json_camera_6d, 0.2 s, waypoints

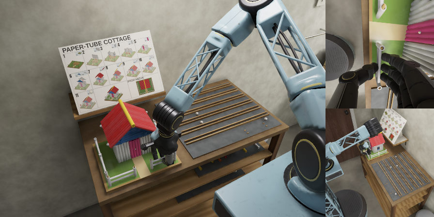R 3 204 1026, -5 65 76, -40 -71 58, 3, tips 0 -15 176, 30 11 178, 0 12 178, -30 12 178. Base. Camera 870, -3 -79 -62
{"arm": {"position": [0.003, 0.204, 1.026], "rotation": [-0.913, 0.273, -0.301, -0.403, -0.708, 0.580], "gripper": 0.003, "thumb": [0.000, -0.015, 0.176], "index": [0.030, 0.011, 0.178], "middle": [0.000, 0.012, 0.178], "ring": [-0.030, 0.012, 0.178]}, "base": [0.000, 0.000, 0.000]}

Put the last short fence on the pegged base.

{"arm": {"position": [0.003, 0.212, 1.032], "rotation": [-0.914, 0.273, -0.301, -0.403, -0.708, 0.580], "gripper": 0.000, "thumb": [0.000, -0.004, 0.171], "index": [0.030, 0.005, 0.176], "middle": [0.000, 0.007, 0.176], "ring": [-0.030, 0.006, 0.176]}, "base": [0.000, 0.000, 0.000]}
